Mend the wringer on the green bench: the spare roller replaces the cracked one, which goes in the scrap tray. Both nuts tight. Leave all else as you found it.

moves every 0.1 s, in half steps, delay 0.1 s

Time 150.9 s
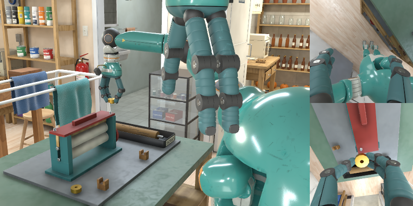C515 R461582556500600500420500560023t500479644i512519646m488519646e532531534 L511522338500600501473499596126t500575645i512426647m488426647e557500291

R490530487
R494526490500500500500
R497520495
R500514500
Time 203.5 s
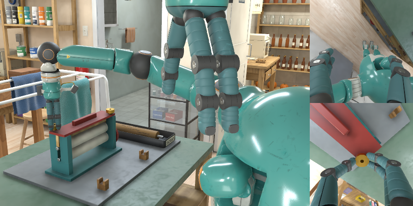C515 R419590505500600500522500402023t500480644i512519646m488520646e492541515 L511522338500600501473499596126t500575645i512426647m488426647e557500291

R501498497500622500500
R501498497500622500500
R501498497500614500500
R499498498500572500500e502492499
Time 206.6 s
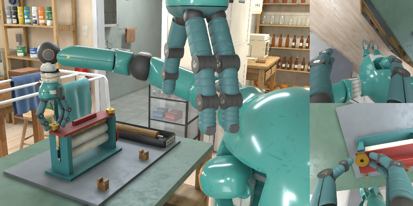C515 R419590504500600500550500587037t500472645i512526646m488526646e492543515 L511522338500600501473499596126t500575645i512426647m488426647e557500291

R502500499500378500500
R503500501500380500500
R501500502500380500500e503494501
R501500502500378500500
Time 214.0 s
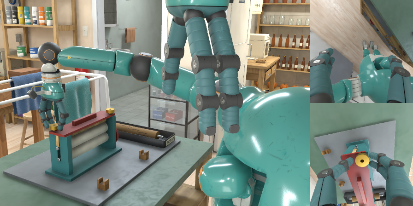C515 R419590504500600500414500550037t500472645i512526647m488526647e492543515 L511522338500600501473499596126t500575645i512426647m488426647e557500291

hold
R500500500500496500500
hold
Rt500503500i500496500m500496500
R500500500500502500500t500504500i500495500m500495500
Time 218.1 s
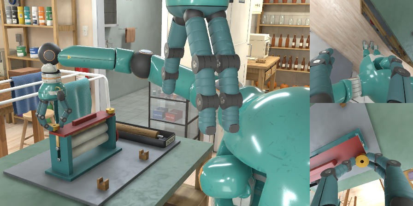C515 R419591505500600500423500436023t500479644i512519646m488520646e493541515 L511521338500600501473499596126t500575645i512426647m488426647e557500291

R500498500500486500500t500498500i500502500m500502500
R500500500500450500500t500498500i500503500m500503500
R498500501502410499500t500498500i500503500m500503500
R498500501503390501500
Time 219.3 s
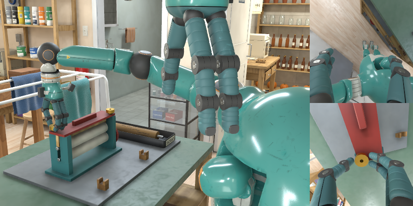C515 R419591505500600500581500442035t500473645i512526647m488526647e492541515 L511522338500600501473499596126t500575645i512426647m488426647e557500291

R500500500501388502500
R500500500501386502500
R500500500500386500500
R501500497500388500500
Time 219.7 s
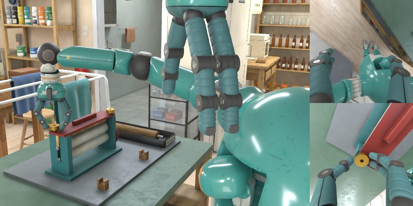C515 R419591505500600500598500521036t500473645i512526647m488526647e492542515 L511522338500600501473499596126t500575645i512426647m488426647e557500291

R501500497500388500500
R502500499500386500500
R500500500500388500500
R500500500500388500500e502492499
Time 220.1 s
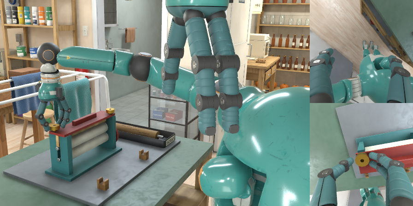C515 R419591504500600500550500587036t500473645i512526647m488526647e492543515 L511522338500600501473499596126t500575645i512426647m488426647e557500291

R502500499500388500500
R503498501500386500500
R501500502500388500500
R501500502500388500500
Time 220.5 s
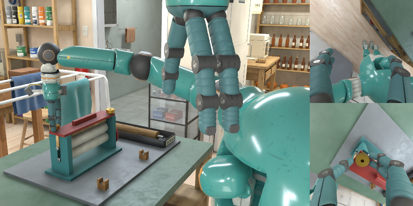C515 R419591504500600500470500595036t500473645i512526647m488526647e492542515 L511522338500600501473499596126t500575645i512426647m488426647e557500291

R500500500500386500500
R500500500500386500500
R500500500500394500500
R501500502500434500500
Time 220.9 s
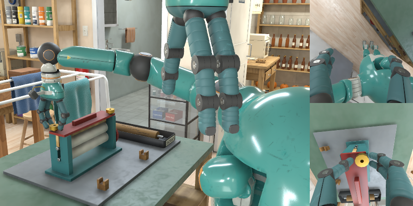C515 R419591504500600500409500542036t500473645i512526647m488526647e492543515 L511522338500600501473499596126t500575645i512426647m488426647e557500291

R500500500500476500500
hold
hold
Rt500504501i500495500m500495500
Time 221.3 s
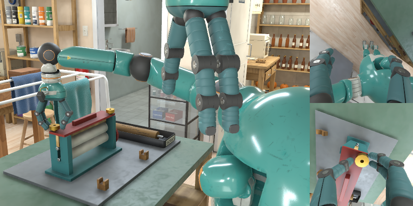C515 R419591504500600500401500514036t500473645i512526647m488526647e492543515 L511522338500600501473499596126t500575645i512426647m488426647e557500291

hold
R500500500500502500500t500504500i500495500m500495500
R500500500500504500500t500506500i500495500m500495500
R500500500500504500500t500502500i500499500m500499500
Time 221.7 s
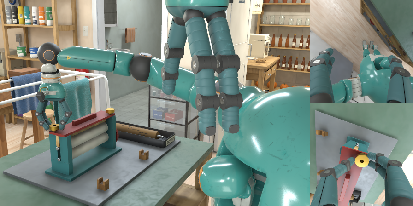C515 R419591504500600500401500515029t500476646i512522647m488523647e492543515 L511522338500600501473499596126t500575645i512426647m488426647e557500291

R500500500500512500500t500514495i500490496m500489496
R500500500500548500500t500526488i500480492m500480492
R500500500500588500500t500534481i500474488m500473488
R500498500500608500500t500533482i500475489
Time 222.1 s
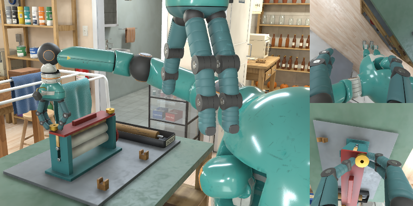C515 R419591504500600500408500538025t500479645i512520646m488521646e492543515 L511522338500600501473499596126t500575645i512426647m488426647e557500291

R500498500500614500500m500472488
R501498502500612500500t500532483
R501498502500612500500
R501498502500612500500
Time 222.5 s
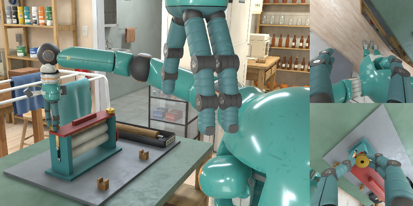C515 R419591504500600500465500594024t500480645i512519646m488521646e492543515 L510522338500600501473499596126t500575645i512426647m488426647e557500291

R503498501500612500500e503494501
R503498501498612501500
R503498501497612499500
R502498499499612498500
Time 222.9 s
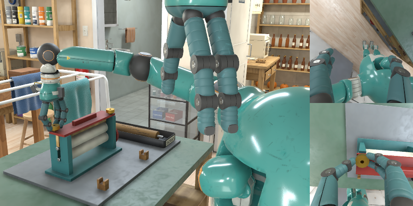C515 R418591504499600500545500589024t500480645i512519646m488521646e492543515 L510522338500600501473499596126t500575645i512426647m488426647e557500291

R502498499499614498500
R503498498500612500500
R503498498500612500500
R503498498500612500500e503492501
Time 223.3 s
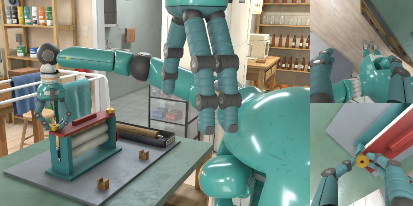C515 R418591505500600501596500527024t500480645i512519646m488521646e492543515 L510522338500600501473499596126t500575645i512426647m488426647e557500291

R503498496498612501500
R501498497498612501500
R501498497497612499500
R501498497500610500500
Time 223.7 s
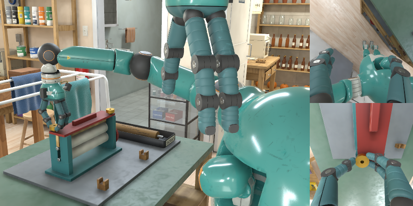C515 R419591505500600500585500447023t500480645i512519646m488521646e492542515 L511522338500600501473499596126t500575645i512426647m488426647e557500291

R500498496500612500500
R500498496500612500500
R498498497500610500500
R498498497500596500500
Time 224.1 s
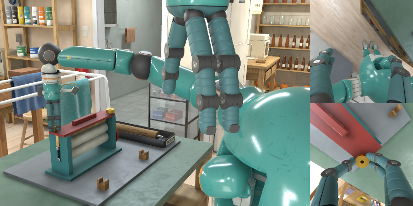C515 R419591505500600500519500402023t500480645i512519646m488521646e492542515 L511521338500600501473499596126t500575645i512426647m488426647e557500291

R498498497500580500500
R499498498498572501500e503490501
R499498498500570500500
R497498499500570500500
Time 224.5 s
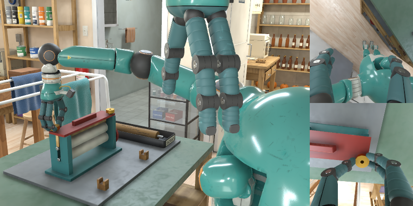C515 R419591505500600500461500408023t500480645i512519646m488521646e492541515 L511522338500600501473499596126t500575645i512426647m488426647e557500291

R497498499500566500500
R497498499501544502500
hold
Ri500479491m500471487
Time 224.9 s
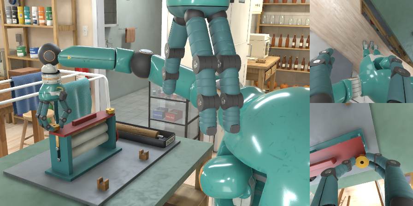C515 R420591504500600500430500429023t500480645i512517645m488521646e493540515 L511522338500600501473499596126t500575645i512426647m488426647e557500291

R495498503500502500500
hold
hold
R497498502498522501500
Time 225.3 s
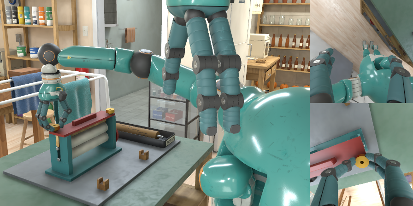C515 R420591504501600500429501429023t500480645i512517645m488521646e492541515 L511522338500600501473499596126t500575645i512426647m488426647e557500291

R497498502498540501500
R497498502500532500500
hold
hold
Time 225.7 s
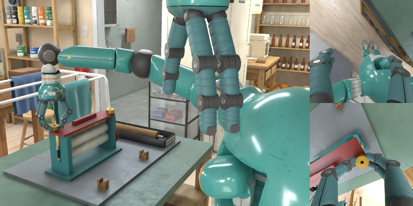C515 R419591504501600500418500443023t500480645i512518646m488521646e492540515 L511522338500600501473499596126t500575645i512426647m488426647e557500291

Rt500525489i500483494m500478492
R497496504t500509497i500494498m500492498
Rt500499500i500501500m500501500
Rt500498500i500502500m500502500
Rt500497500i500503500m500503500
Rt500497500i500503500m500504500
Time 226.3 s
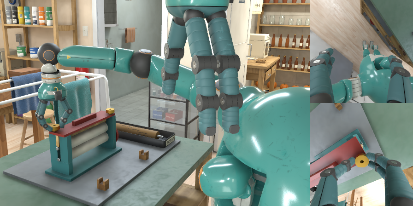C515 R419591505501600500417500444028t500477645i512520646m488523647e492540515 L511522338500600501473499596126t500575645i512426647m488426647e557500291

Rt500487500i500514500m500511500
Rt500486500i500520500m500513500
Rt500488500i500515500m500511500
Ri500507500
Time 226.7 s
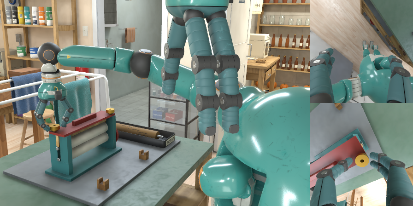C515 R419591505500600500417500444047t500467645i512531647m488531647e492540515 L511522338500600501473499596126t500575645i512426647m488426647e557500291

hold
hold
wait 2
R500498500
R500488500
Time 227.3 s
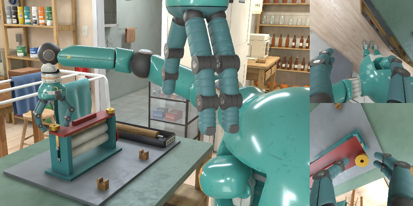C515 R419591505501600500417500444060t500461645i512538647m488537647e492540515 L511522338500600501473499596126t500575645i512426647m488426647e557500291

R500474500
R502454499
R509438500500498500500
R529432495501490502500
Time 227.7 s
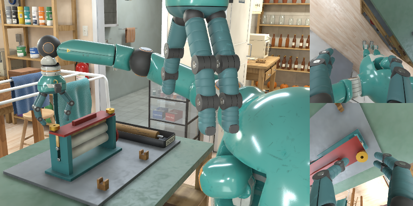C515 R419583505500600500417500444060t500461645i512538647m488537647e492539514 L511522338500600501473499596126t500575645i512426647m488426647e557500291

R552436491500482500500
R575446487500476500500
R588458485500472500500
R588466485500470500500
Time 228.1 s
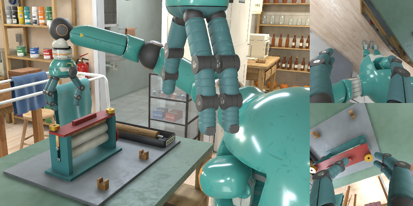C515 R432571502499600500426500433060t500461645i512538647m488537647e499534519 L511522338500600501473499596126t500575645i512426647m488426647e557500291

R577470486499474498500
R557478491499482498500
R534488495499488498500
R516494496
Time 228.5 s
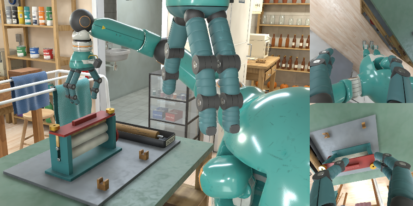C515 R447565500499600500438500421060t500461645i512538647m488537647e511531527 L511522338500600501473499596126t500575645i512426647m488426647e557500291

hold
R500500500
hold
hold
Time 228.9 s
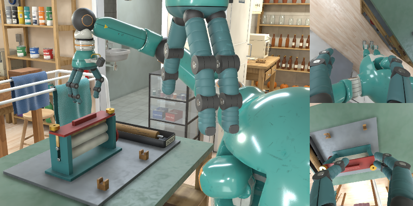C515 R448564500500600500439500420060t500461645i512538647m488537647e513531527 L511522338500600501473499596126t500575645i512426647m488426647e557500291

hold
hold
hold
hold
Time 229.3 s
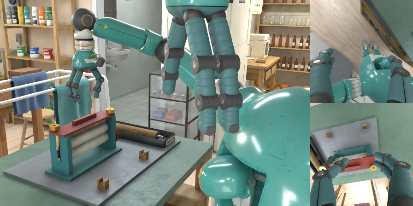C515 R448565500500600500439500421060t500461645i512538647m488537647e513531527 L511522338500600501473499596126t500575645i512426647m488426647e557500291

done
